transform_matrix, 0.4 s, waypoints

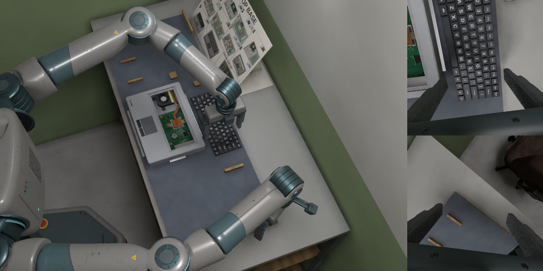R 797 -153 1069, 0 0 -100, -71 -70 0, 128. L 708 243 908, -1 4 -100, 97 26 0, 113. Base. Camera 525 -632 2510, 6 47 -88, 99 -11 1
right matrix: 0.699 -0.715 0.001 0.797 -0.715 -0.699 0.000 -0.153 0.001 0.000 -1.000 1.069; gripper: 0.128
left matrix: -0.257 0.966 -0.010 0.708 0.966 0.257 0.041 0.243 0.043 0.001 -0.999 0.908; gripper: 0.113
base: 0.000 0.000 0.000

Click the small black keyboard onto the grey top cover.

left matrix: -0.257 0.966 -0.004 0.708 0.966 0.257 0.037 0.244 0.037 0.005 -0.999 0.871
